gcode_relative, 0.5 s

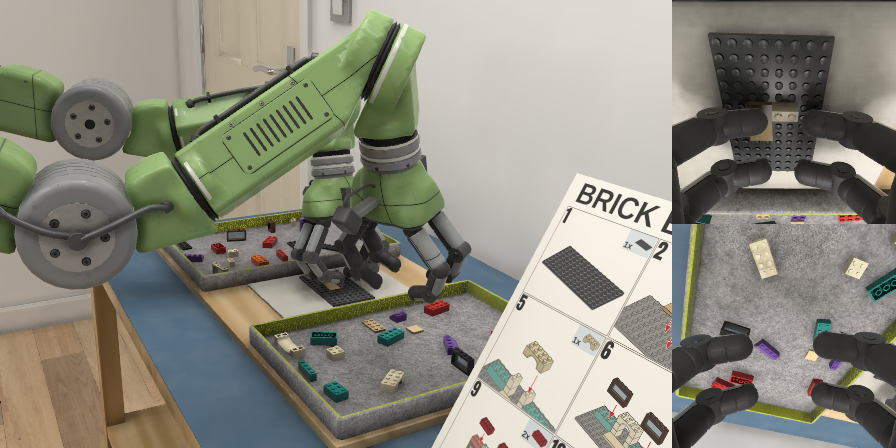R 521 -230 114, 22 10 -97, -42 91 0, 35, tips 18 -26 131, 18 25 130, -18 25 130, -18 -25 130. L 562 -7 27, 0 -24 -97, 100 0 0, 19, tips 18 18 130, 18 -18 130, -18 -15 130, -18 15 130. Base. Camera 113 -865 425, 43 85 -31, 89 -45 1

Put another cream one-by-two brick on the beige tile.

T1 G91 G1 X0.0 Y0.0 Z0.0 A0.0 B0.0 C0.0 S34.8
T2 G91 G1 X0.0 Y-0.2 Z22.2 A0.0 B0.0 C0.0 S19.0
